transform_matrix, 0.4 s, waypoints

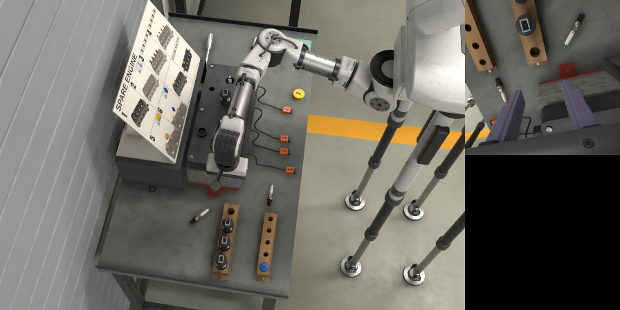R 663 301 204, 1 0 -100, 100 0 1, 46. Base. Camera 530 1017 1681, 8 -48 -87, -99 -16 0
matrix: 0.000 1.000 0.005 0.663 1.000 0.000 0.001 0.301 0.001 0.005 -1.000 0.204; gripper: 0.046
base: 0.000 0.000 0.000

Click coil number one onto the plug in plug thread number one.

matrix: -0.001 1.000 0.009 0.650 1.000 0.001 0.006 0.374 0.006 0.009 -1.000 0.151
